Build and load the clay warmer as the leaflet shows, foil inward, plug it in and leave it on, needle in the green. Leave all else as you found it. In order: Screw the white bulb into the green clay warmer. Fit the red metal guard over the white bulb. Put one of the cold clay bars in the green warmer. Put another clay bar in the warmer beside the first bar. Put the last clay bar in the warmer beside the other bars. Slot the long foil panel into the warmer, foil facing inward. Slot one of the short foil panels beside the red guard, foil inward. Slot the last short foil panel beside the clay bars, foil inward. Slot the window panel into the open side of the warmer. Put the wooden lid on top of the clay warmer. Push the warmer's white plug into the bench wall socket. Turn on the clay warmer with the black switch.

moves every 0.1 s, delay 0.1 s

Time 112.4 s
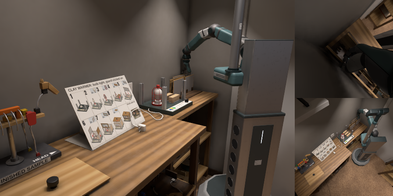C515 R578583749447578533568562461000t518546621i522557601m505561607e621486669

R509500514501500500500
R507500511
R504500508
hold
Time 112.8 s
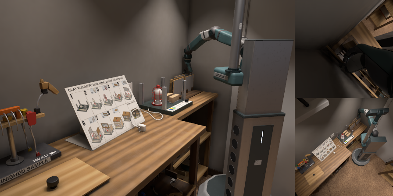C515 R581583754447578533568562461000t518546621i522557601m505561607e623490671

hold
R500500501
hold
Rt499500500i500499500m500499500
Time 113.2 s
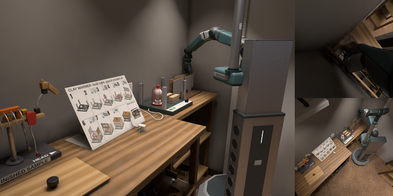C515 R582583754447578533568562461000t518546621i522557601m505561607e623490671

Rt495483503
Rt495482503
Rt494482503
Rt499497501i500501500
